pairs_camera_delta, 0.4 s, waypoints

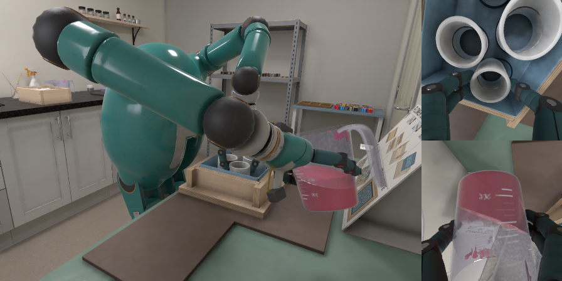R 206 60 488, 77 36 52, -61 19 77, 97, tips 0 -57 146, 12 56 147, -12 57 147. L 83 73 736, -3 96 28, 99 7 -14, 51, tips 0 33 145, 12 -34 146, -12 -35 146. Base. Camera 1214, 3 -96 -28

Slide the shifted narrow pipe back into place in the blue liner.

R: position x=+0 y=-1 z=+0 rotation rx=-0.1 ry=+0.0 rz=-0.1 grip=-14 thumb thumb_x=+0 thumb_y=+36 thumb_z=-3 index index_x=+0 index_y=-32 index_z=-2 middle middle_x=+0 middle_y=-33 middle_z=-2 | L: position x=+8 y=-3 z=-4 grip=-15 thumb thumb_x=+0 thumb_y=-23 thumb_z=-7 index index_x=+0 index_y=+19 index_z=-4 middle middle_x=+0 middle_y=+20 middle_z=-4
